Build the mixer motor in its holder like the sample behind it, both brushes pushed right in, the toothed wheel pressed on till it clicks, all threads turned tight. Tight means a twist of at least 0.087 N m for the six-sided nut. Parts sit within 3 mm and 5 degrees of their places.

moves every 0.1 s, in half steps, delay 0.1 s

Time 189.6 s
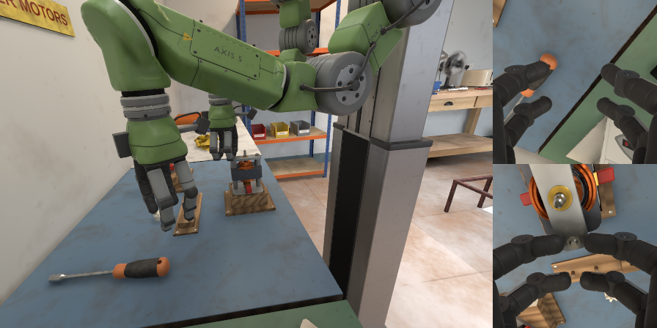C521 R484552394500600500509500400014t518485630i518515630m482513629r482487629e534509449 L466547328500600500562500422045t518530646i518469647m482470646r482530647e537504351

R511498485500384500500t500501501m500501501r500499501e500480498
R511500489500390500500t500505500i500496500m500496500r500504500e502480502
R513500493498402500500i500495500m500496500r500504500
R510500497498432500500t500501500i500499500m500499500r500501500
R506500499500470500500t500503498i500495497m500495497r500505497
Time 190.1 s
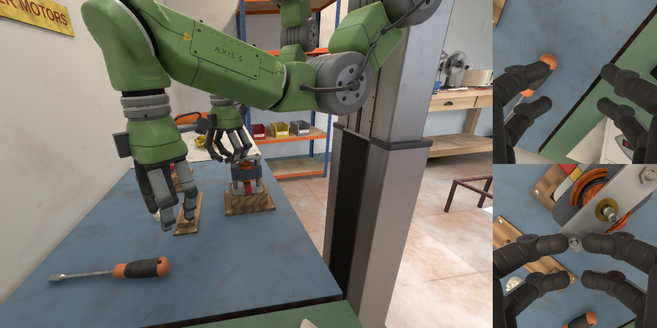C521 R486552391501600500588499453007t518489630i518512630m482511630r482489630e534505449 L466547328500600500562500422045t518530646i518469647m482470646r482530647e537504351

R504500500t500506496i500490494m500491494r500509494
Rt500508495i500488492m500488492r500512492
Rt500507496i500490494m500492496r500508496
Rt500509495i500487493m500491496r500509496
R498498504498530502500
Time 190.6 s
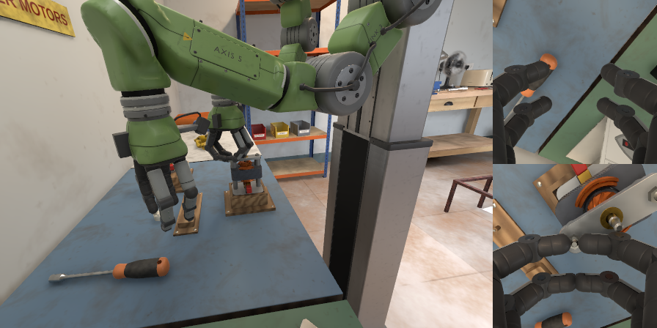C521 R487552391501600500591499459005t518490630i518511629m482506627r482494627e534505449 L466547328500600500562500422045t518530646i518469647m482470646r482530647e537504351

R491500507500578502500
R489500511500608500500t500508496i500489494m500493496r500507496
R491500515500616500500t500506497i500491496m500496498r500505498
R494500518500618500500t500504498i500494497m500498499r500502499
R498500518500618500500t500503498i500495498m500499500r500501500
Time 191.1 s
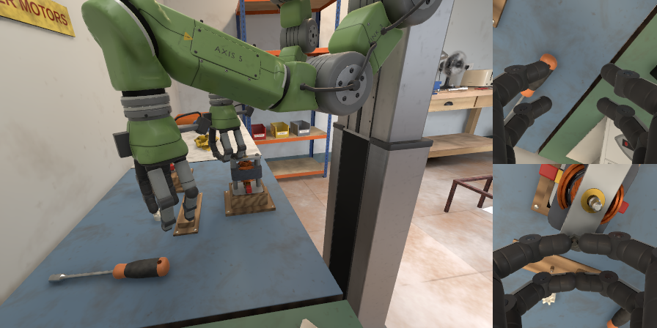C521 R484552393500600500533500406005t518490630i518511630m482506628r482494628e534509449 L466547328500600500562500422045t518530646i518469647m482470646r482530647e537504351

R502500518500618500500t500502499i500496499m500500501r500500501
R506500519500618500500i500497499m500501501r500499501
R509500515500604500500t500501500i500498500m500502501r500498501
R509500511500586500500
R507502507500562500500t500501500i500499500m500501500r500499500
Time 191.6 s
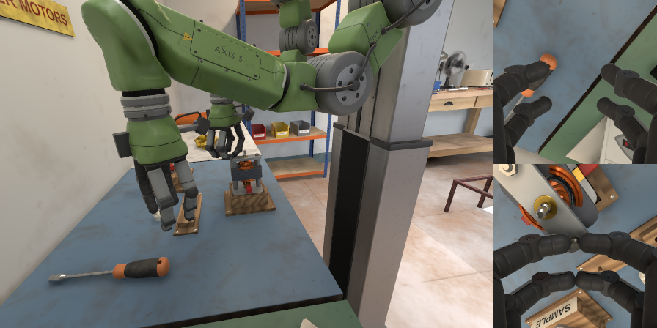C521 R485551397500600499436499423005t518490630i518511630m482508629r482492630e536512451 L466547328500600500562500422045t518530646i518469647m482470646r482530647e537504351

R506502505500536500500t500500499i500500499m500499500r500501500
R504500502502516500500t500499500i500501500m500500499r500500499
R502500500502506500500t500498500i500502500m500501500r500499500
R502500500t500497500i500503500m500503500r500497500
Rt500496500i500504500m500504500r500496500
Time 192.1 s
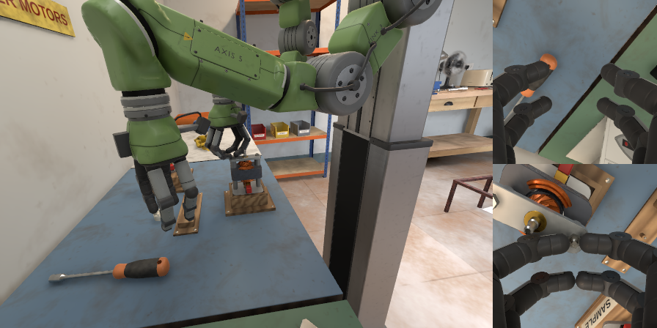C521 R486552398500600500419500442008t518488630i518512630m482509629r482492629e536513451 L466547328500600500562500422045t518530646i518469647m482470646r482530647e537504351

Ri500502500
Rm500504500r500496500
R500500500500476500500m500503501r500497501
R495500493500432500500
R491498489500398500500
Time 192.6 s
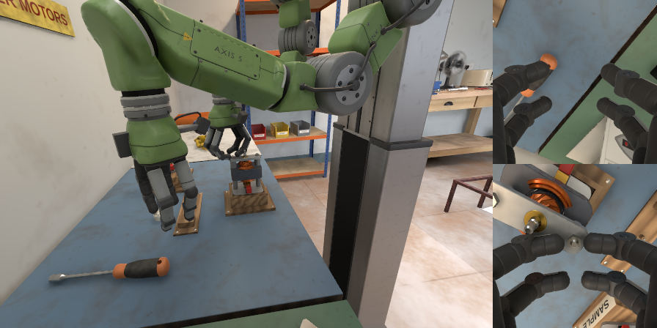C521 R486552398500600500428500431014t518485630i518515630m482514630r482486630e536512451 L466547328500600500562500422045t518530646i518469647m482470646r482530647e537504351

R493498485500384500500
R498498484498382500500r500499500
R502500484498382500500
R505500484500382500500m500501500e498480496
R509498485500382502500m500501501
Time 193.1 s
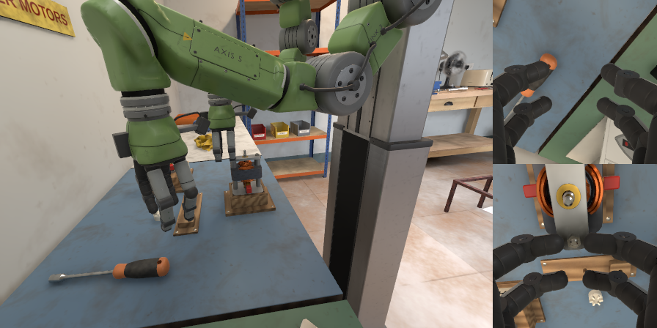C521 R484552393501600500526500404014t518485630i518515630m482514630r482485630e534508449 L466547328500600500562500422045t518530646i518469647m482470646r482530647e537504351

R513498487500388502500t500505501i500496501m500496501r500504501
R515500493500400500500
R510500497500424500500t500502500i500498500m500498500r500502500
R508500499500462500500t500502498i500495497m500495497r500504497
R504500500r500504497
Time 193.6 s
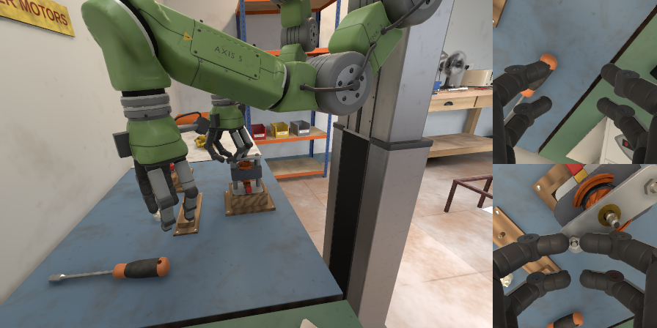C521 R487552391500600500591500458008t518488631i518512631m482511631r482488631e534505449 L466547328500600500562500422045t518530646i518469647m482470646r482530647e537504351

Rt500503499i500495498m500495498r500504498
Rt500503499
Rr500502500
R498500504498522500500t500503499i500495498r500502500
R493500507498568500500t500504499
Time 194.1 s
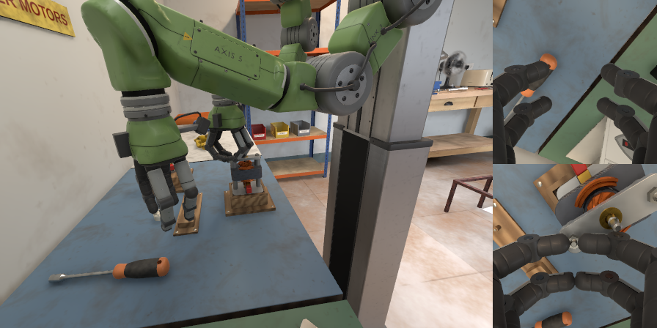C521 R487551391500600500591500458006t518489630i518510630m482507629r482492628e534506449 L466547328500600500562500422045t518530646i518469647m482470646r482530647e537504351

R489500511500604500500i500494497m500498499r500502499
R491500513500616500500t500505498i500493497m500497499r500503499
R492500517500618500500i500492496m500496498r500504498
R496500518500618500500
R500500518500618500500t500503498i500493497m500498499r500502499
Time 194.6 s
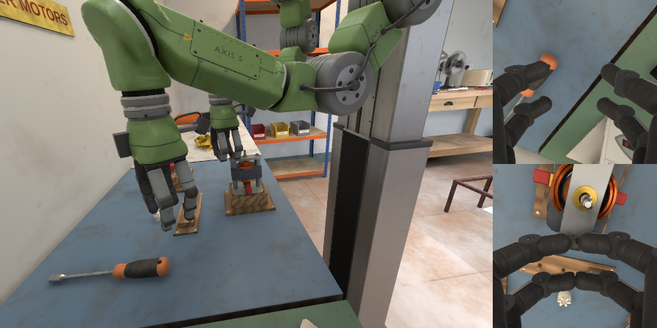C521 R484551394500600500516499401005t518490630i518511630m482506629r482494628e534509449 L466547328500600500562500422045t518530646i518469647m482470646r482530647e537504351

R504500518500618500500t500502499i500495498m500499500r500501500
R508500517500608500500i500496498m500501500r500499500
R509502513500590500500t500501500m500501501r500499501
R509502509502566500500i500498499
R508500505502542500500t500501500i500499500m500499500r500501500
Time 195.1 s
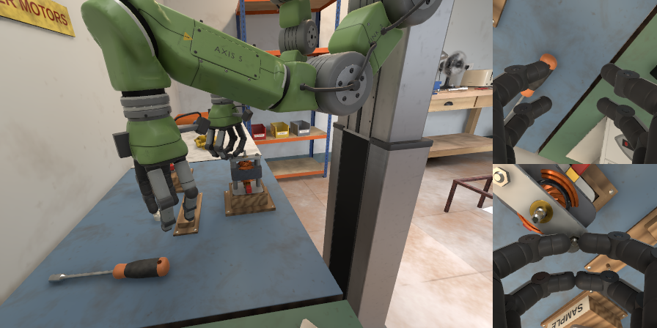C521 R485551398500600499428499430005t518489630i518511630m482507629r482492629e536513451 L466547327500600500562500422045t518530646i518469647m482470646r482530647e537504351

R504500502500522500500t500499500i500501500m500500499r500500499
R502502502t500498500i500502500m500501499r500499499
Rt500497500i500503500m500502500r500498500
Rt500497500i500503500m500503500r500497500
Rt500496500i500504500m500504500r500496500
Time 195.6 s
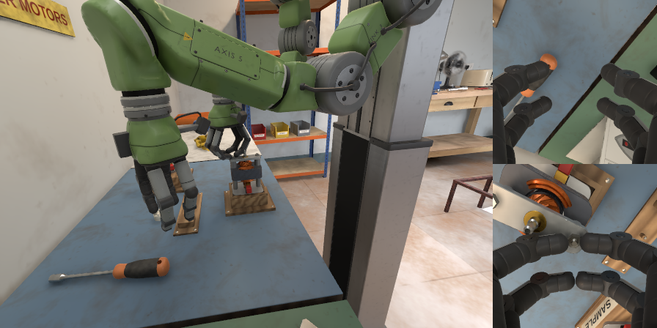C521 R486552398500600500419500441010t518487630i518513630m482508629r482491629e536513452 L466547328500600500562500422045t518530646i518469647m482470646r482530647e537504351

Rt500496500m500503500r500497500
R502498500500486500500i500502500
R497496494500442500500t500498500
R493496489500402500500t500501500i500499500m500502500r500498500
R493496485500384500500m500503501r500498501
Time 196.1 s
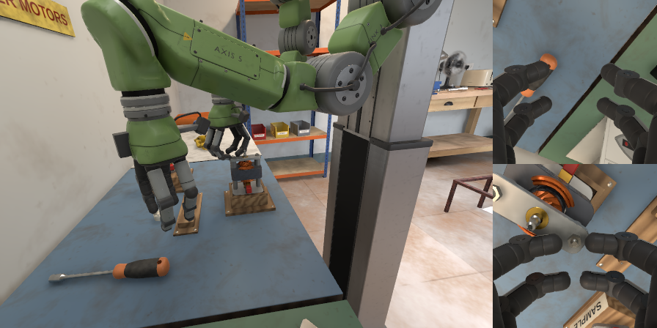C521 R485551397500600500439500421017t518483630i518516630m482512629r482488629e535512450 L466547328500600500562500422045t518530646i518469647m482470646r482530647e537504351

R498498484500382500500r500498501
R502500484500382502500m500502501r500498501
R505500484500382502500e498480498
R509498485500384500500r500499501
R511498487500386500500t500504500i500496500m500497500r500503500
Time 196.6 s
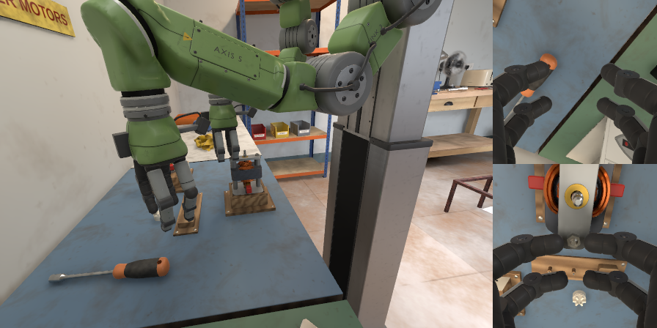C521 R485551393500600501543500410015t518484630i518515630m482515630r482485630e534507449 L466547328500600500562500422045t518530646i518469647m482470646r482530647e537504351

R513498491498396500500t500505500i500495500m500496500r500504500
R513498495498418500500t500505500i500495500m500496500r500505500
R508500499500456500500t500504500i500495500m500496500r500504500
R504500500500486500500t500499500i500495500m500496500r500504500
Rt500498500i500499500m500496500r500505500
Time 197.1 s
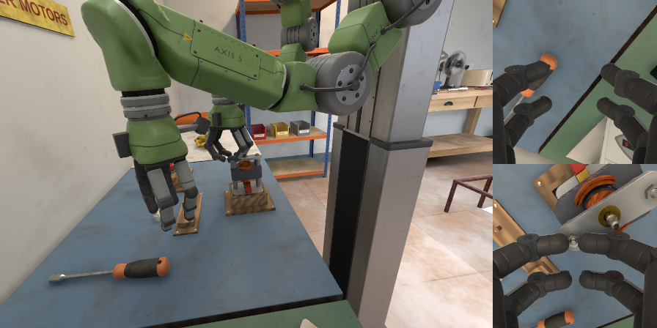C521 R487551391500600500591500459006t518489631i518510631m482510630r482490630e534505449 L466547328500600500562500422045t518530646i518469647m482470646r482530647e537504351

Rm500496501
Rt500501500i500497499m500499500r500501500
R500500502t500504498i500494497m500496497r500504497
R500502502
Rt500504498i500492496m500496497
R502504502t500505499m500495498r500505498
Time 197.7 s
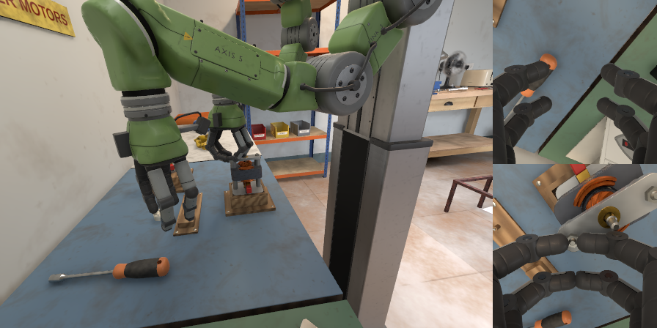C521 R487551391500600500591500459006t518488630i518510631m482506629r482494629e534505449 L466547328500600500562500422045t518530646i518469647m482470646r482530647e537504351

Rt500505498i500491495m500495497r500505497
Rt500506498i500490495m500494497r500506497
R502506502t500506497i500489494m500493496r500507496
hold
Rt500507496i500487493m500492495r500508495
hold
Rt500508496i500486492m500490494r500510494
Ri500485491
Rt500509495i500484490m500489493r500511493
hold
Rt500510495i500483490m500487492r500513492
Rt500511494i500482488m500486491r500513491
hold
Rt500512493i500480487m500485490r500515490
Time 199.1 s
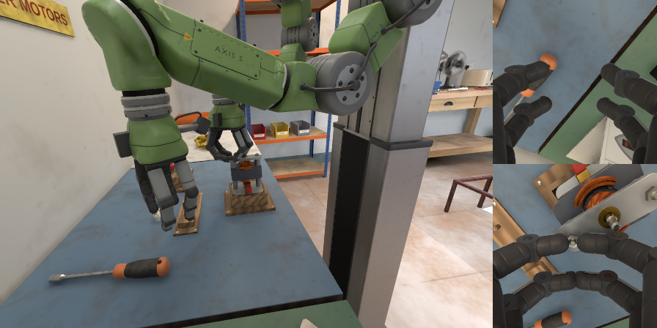C521 R487551391500600500591500459005t518488630i518510631m482506629r482494629e534505449 L466547328500600500562500422045t518530646i518469647m482470646r482530647e537504351

hold
Rt500513493i500479486m500484489r500516489
hold
Rt500514492i500478485m500482488r500517488
Ri500477484m500482487r500518487
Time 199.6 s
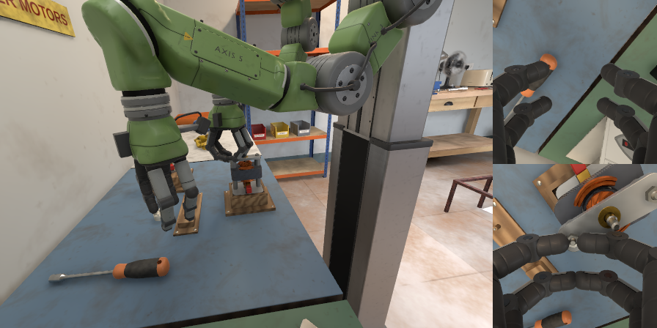C521 R487551391500600500591500459005t519488630i518510631m482506629r482494629e534505449 L466547328500600500562500422045t518530646i518469647m482470646r482530647e537504351

Rt500514491i500476483m500481486r500519486
R500506502500510500500
R497506506500538500500t500515490i500475481m500480485r500520485
R495504508500554500500
R497504506500538500500t499516490i500474481m500479484r500521484
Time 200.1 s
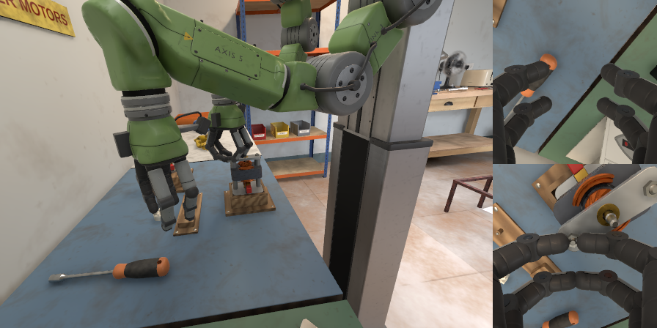C521 R486551391500600500583500444005t519489630i518510631m482506629r482494629e534506448 L466547328500600500562500422045t518530646i518469647m482470646r482530647e537504351

R500504504500520500500
R499504506500524500500
R497506506500534500500
R497506506500538500500
R497506506500538500500
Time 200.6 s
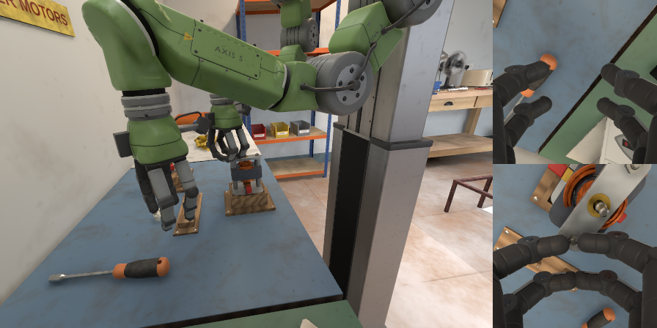C521 R485551392500600500564500423005t518489630i518510631m482506629r482494629e534507448 L466547328500600500562500422045t518530646i518469647m482470646r482530647e537504351

R499506508500540500500
R499506508500540502500
R499506508500540502500
R499506508500540500500
R499506508500540500500
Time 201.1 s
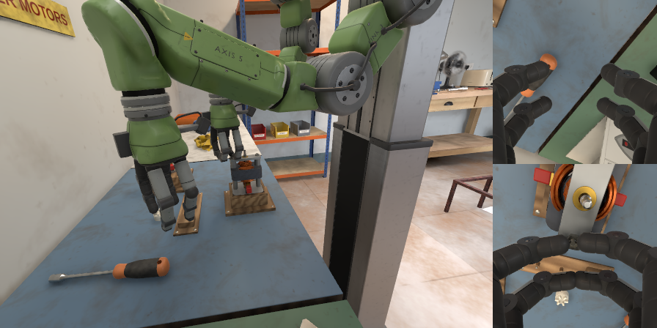C521 R485551393500600500533500406005t517489630i518510631m482506629r482494629e534508449 L466547328500600500562500422045t518530646i518469647m482470646r482530647e537504351

R501506508500540500500
R501506508500540500500
R501506508500540500500t501516490i500473479
R501506508500540500500
R503506508500536500500
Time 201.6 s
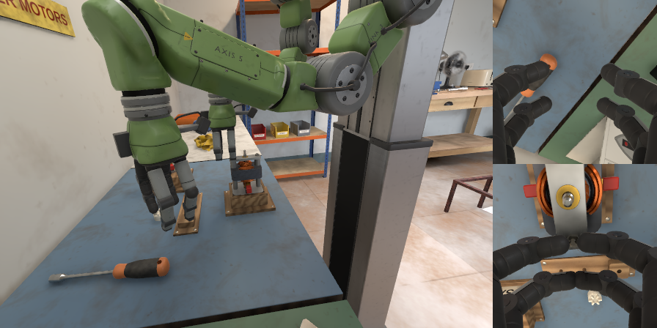C521 R484551394500600500498500400006t518488630i518510631m482506629r482494629e534510449 L466547328500600500562500422045t518530646i518469647m482470646r482530647e537504351

R503506506500526502500
R504506504502516502500
R504506504502508500500
hold
hold
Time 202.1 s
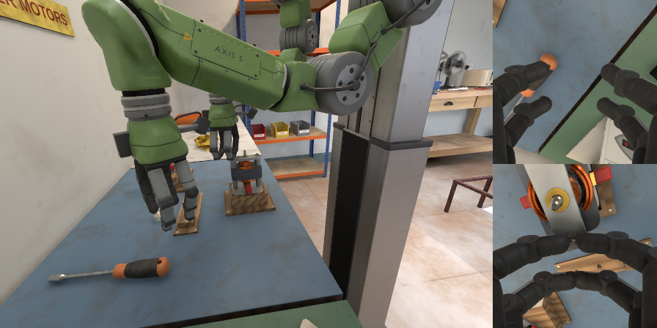C521 R484551395500600500482500402006t518488631i518510631m482506629r482494629e534510449 L466547328500600500562500422045t518530646i518469647m482470646r482530647e537504351

R502502504500506500500t500511493i500481488m500485490r500515490
R502500504500508500500t500503499i500495498m500496498r500504498
R502500504500506500500t500499500i500501500m500501500r500499500
Rt500498500
Rt500497500i500502500m500502500r500498500
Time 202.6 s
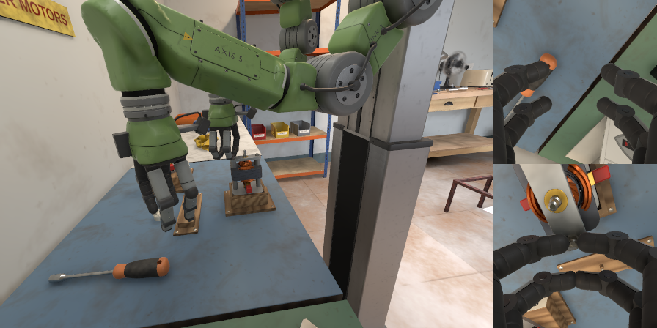C521 R484551395501600500478500403006t518488631i518510631m482507630r482493630e535510450 L466547327500600500562500422045t518530646i518469647m482470646r482530647e537504351

Rt500497500i500503500m500502500r500498500
Rt500495500i500507500m500508500r500492500
Rt500497500
R502498498500492502500t500501500i500502500m500504501r500495501
R503500492500452502500t500502500m500502501r500498501
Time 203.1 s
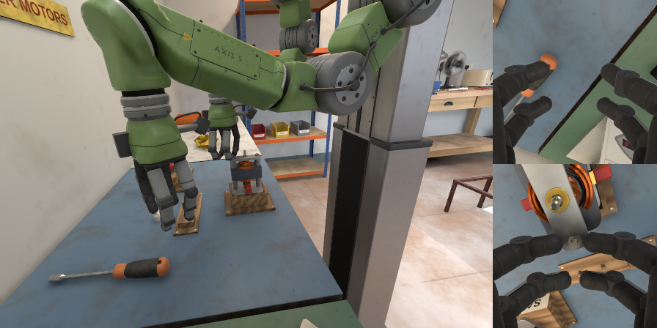C521 R484551396500600500478500402018t518483631i518517631m482514630r482486630e535510450 L466547328500600500562500422045t518530646i518469647m482470646r482530647e537504351

R501500488500412502500t501505500i500497500m500498501r500502501
R503500490500410500500t501507499i500494499m500495500r500505500
R505500492500430500500t500505500
R504500496498462500500t500504500i500495500m500495500r500505500
R504498498t500498500i500498500m500495500r500505500
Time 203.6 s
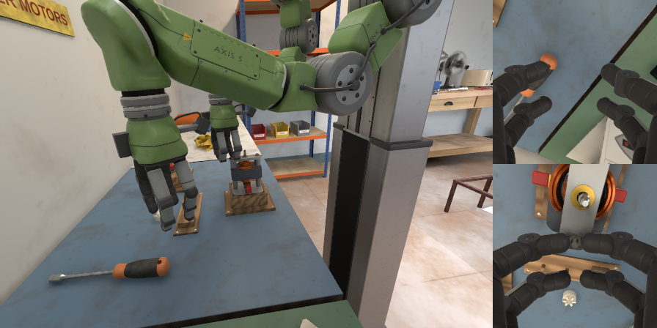C521 R485551393500600500541500409006t518490631i518512631m482510631r482490630e534508449 L466547328500600500562500422045t518530646i518469647m482470646r482530647e537504351

Ri500501500m500495500r500505500
Rt500502498i500495498m500496498r500503498
Rt500504498i500494497m500496497r500504497
Rt500505498
R502502502
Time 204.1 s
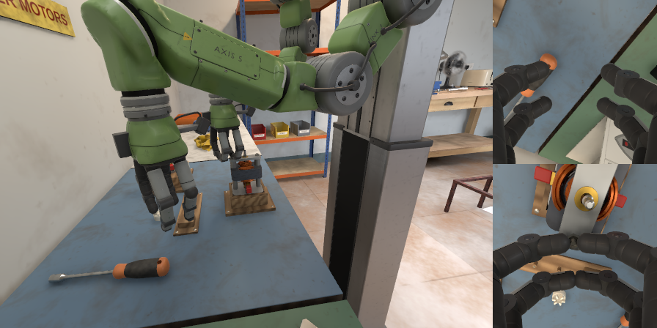C521 R485551393500600499543499410005t519490630i518510630m482506630r482494630e534508449 L466547328500600500562500422045t518530646i518469647m482470646r482530647e537504351

hold
R502504502i500494497m500496497r500504497
R502506500t500505498i500493496m500495497r500505497
hold
Rt500506498i500491496m500494497r500506497
Rt500506497i500490495m500493496r500507496
hold
Rt500507497i500489494m500492495r500509495
Rt500508496i500488493m500491494
Ri500487493m500490494r500510494
hold
Rt500509495i500486492m500488493r500512493
Rt500510495i500485491m500488492r500512492
hold
Rt500511494i500483490m500486491r500514491
hold
Rt500512493i500482489m500485490r500515490
Ri500481488m500484489r500516489
hold
Rt500513492i500480487m500483488r500517488
hold
Rt500514492i500478486m500482487r500519487
R502504502500502502500t500515491i500478485m500481486r500519486
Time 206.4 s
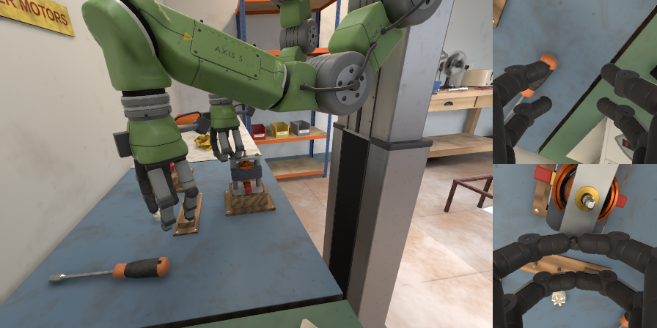C521 R485551393500600499543499410005t519490630i518510630m482506629r482494629e534508449 L466547328500600500562500422045t518530646i518469647m482470646r482530647e537504351

R502504504500516502500
R501506506500530500500t499515489i500476483m500480484r500520484
R501506506500538500500
R501506506502540500500
R499506506502540500500
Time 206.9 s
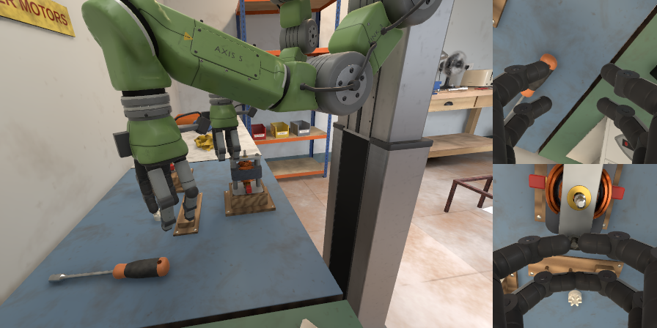C521 R485551394500600500519500402005t517489630i518511630m482505629r482495628e534509449 L466547328500600500562500422045t518530646i518469647m482470646r482530647e537504351

R499506506500540500500
R499506508500540502500
R499506508500540502500
R501506506502532500500
R502506504502522500500
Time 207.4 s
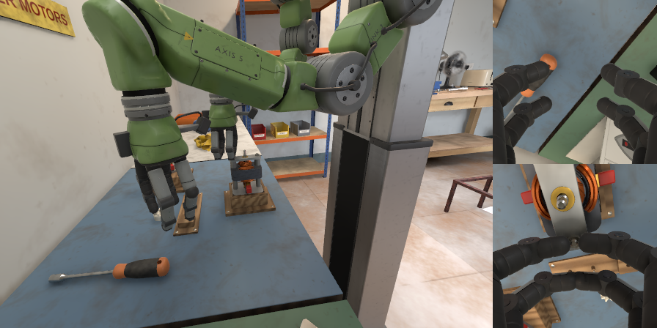C521 R484551395500600500486500401006t517489630i518511631m482505629r482495628e535510450 L466547328500600500562500422045t518530646i518469647m482470646r482530647e537504351

R502506502500514500500
R502506502
hold
hold
R502502502502506502500t501509495i500486492m500489493r500511493
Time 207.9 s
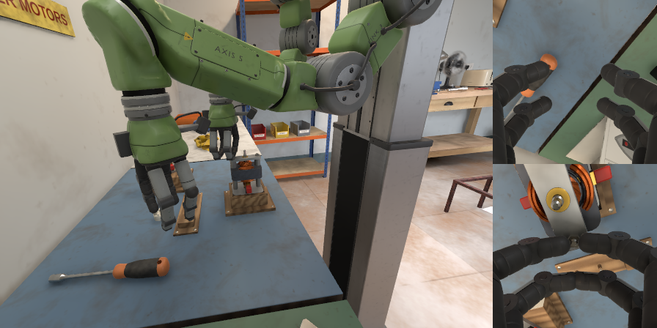C521 R484551395500600499481499402006t517489630i518511631m482505629r482495628e535510450 L466547328500600500562500422045t518530646i518469647m482470646r482530647e537504351

R502500502502508502500t500501500i500499500m500499500r500501500
R502500502500506500500t500499500i500501500m500501500r500499500
Rt500498500i500502500m500501500r500499500
R502500502500502500500t500497499i500503500m500501499r500498499
Rt500496499i500503500m500502499r500498499
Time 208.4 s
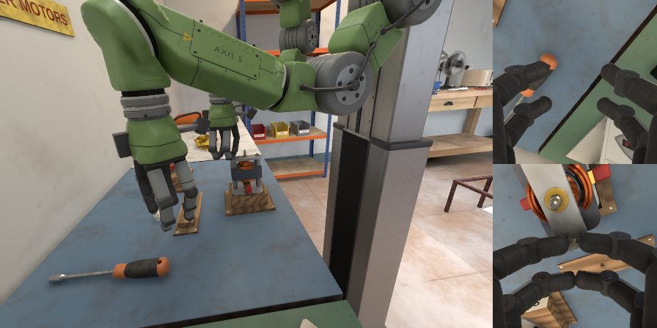C521 R484551396500600500477500403009t517487630i518512631m482507629r482493629e535511450 L466547328500600500562500422045t518530646i518469647m482470646r482530647e537504351

R502500500t500496500i500505500m500508500r500492500
Rt501498501m500508501r500492501
Rt501499501i500502500r500493502
R502496502m500504501
R504484502
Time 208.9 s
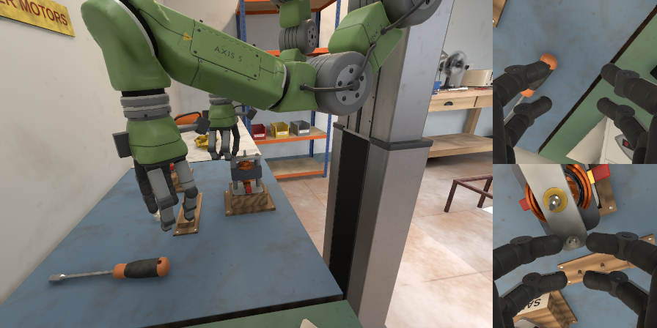C521 R484551395500600500477500403017t518483630i518517631m482515630r482484630e535510450 L466547328500600500562500422045t518530646i518469647m482470646r482530647e537504351

R504472502500496500500
R510466503500478500500e504472502
R516468503500454500500e509464509
R518476504500432500500e511468511
R514488503500418502500
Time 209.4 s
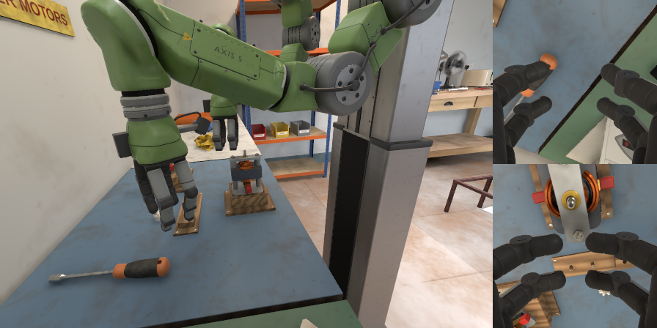C521 R487544396500600500508500400017t518483631i518517631m482516630r482484630e536504451 L466547328500600500562500422045t518530646i518469647m482470646r482530647e537504351

R514494503500410500500
R514496503500408500500
R516498503500410500500
R516498503500410500500
R518498506500410500500
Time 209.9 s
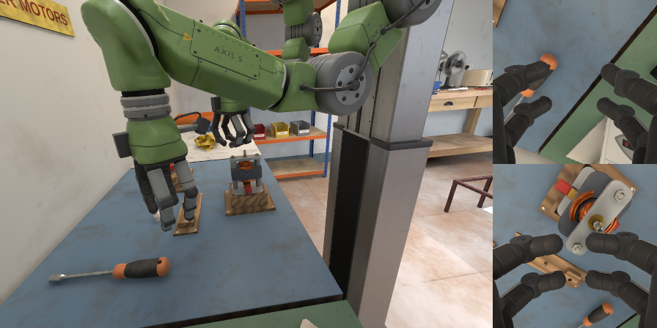C521 R490543397500600500580500440017t518483631i518517631m482517630r482484630e538500454 L466547328500600500562500422045t518530646i518469647m482470646r482530647e537504351

R520498506500410500500
R518500506500410500500
R518500504500410500500
R518498504500410500500
R518500506500408500500
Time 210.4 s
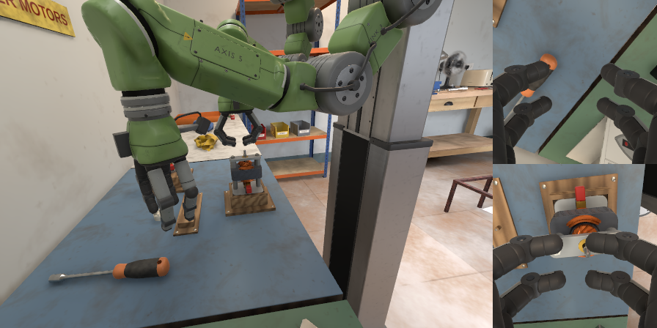C521 R495543398501600500598499520017t518483631i518517631m482517630r482484630e541495457 L466547328500600500562500422045t518530646i518469647m482470646r482530647e537504351

R518500506498408500500
R518498504498410500500
R518498504500410500500
R518500504500410500500e505498511
R518500504500410500500e505506511
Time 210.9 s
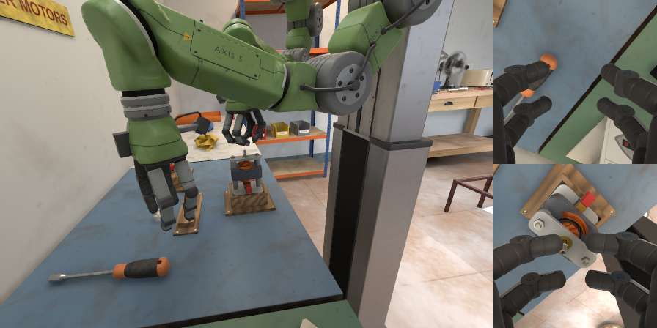C521 R499543399501600500549499587017t518483631i518517631m482517630r482484630e543492460 L466547328500600500562500422045t518530646i518469647m482470646r482530647e537504351

R518498504500410500500e505504511
R518500506500408500500e505504511
R516502505500408500500e505506511
R516502503500410500500e503504508
R514502503500410500500e503508508 Le500498500
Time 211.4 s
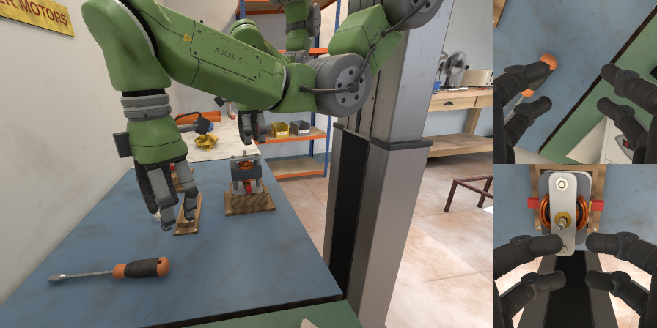C521 R503543400500600501466499594017t518483631i518517631m482517630r482484630e544493463 L466547328500600500562500422045t518530646i518469647m482470646r482530647e537505351

R514504503500410500500e503506508
R514506503500412500500e503504508
R516514503500422500500e505502511
R518522504500436500500e505504513 Le500498500
R512530503500464500500
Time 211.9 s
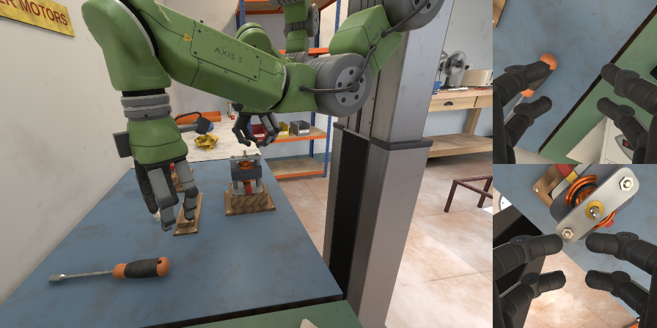C521 R507546400500600501411499546017t518483631i518517631m482517630r482484630e545495466 L466547328500600500562500422045t518530646i518469647m482470646r482530647e537505351

R508530503498488500500
R504518500
R502506500
hold
hold
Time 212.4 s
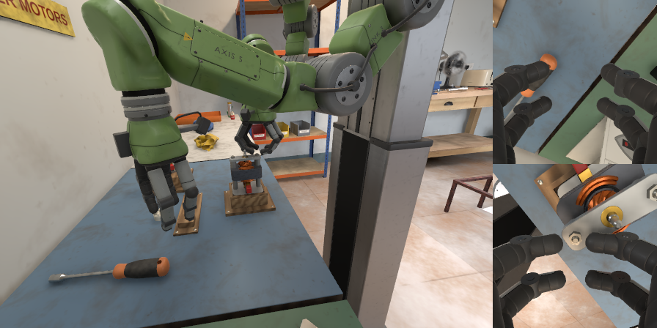C521 R507550401500600500409500541017t518483631i518517631m482517630r482484630e545496467 L466547328500600500562500422045t518530646i518469647m482470646r482530647e537505351

R500502500t500504500i500497499m500498500r500503500
R500504500500500498500t500506500i500495499m500496500r500505500
R500504502i500495500m500495500
Rt500504500i500495500m500495500r500505500
Rt500498500i500495500m500495500r500505500
Ri500495500m500495500r500505500
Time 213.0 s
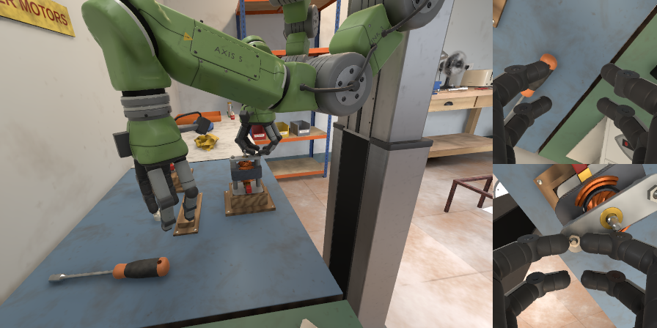C521 R507551401501600500409500541006t518489631i518511631m482511630r482489631e546497466 L466547328500600500562500422045t518530646i518469647m482470646r482530647e537505351

Ri500501500m500495500r500505500
Ri500501500m500495500r500504500
Rt500503499i500495498m500497498r500504498
R502502498t500505498i500492497m500495497r500505497
R502504500
hold
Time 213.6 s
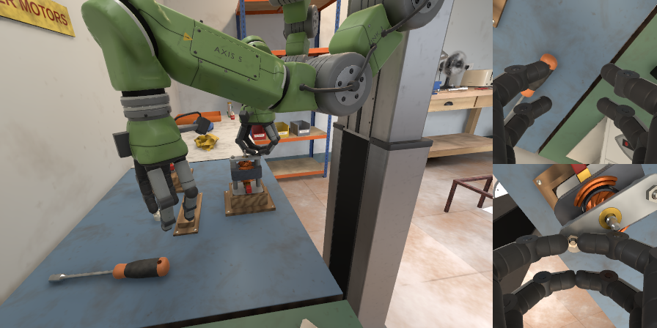C521 R507551401501600500409500541006t518488630i518510631m482506630r482494630e546497466 L466547328500600500562500422045t518530646i518469647m482470646r482530647e537504351

R502504500
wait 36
Rt500503499i500492496
hold
hold
hold
hold
hold
hold
hold
hold
hold
hold
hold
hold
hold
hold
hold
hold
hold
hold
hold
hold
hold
Rt500501500i500496498m500498499r500502499
R504502500t500501500i500499500m500499500r500501500
Rt500499500i500501500m500501500r500499500
Rt500498500i500502500m500502500r500498500
Rt500497500i500502500m500503499r500497499
R502502500500500502500t500496500i500503500m500503500r500497500
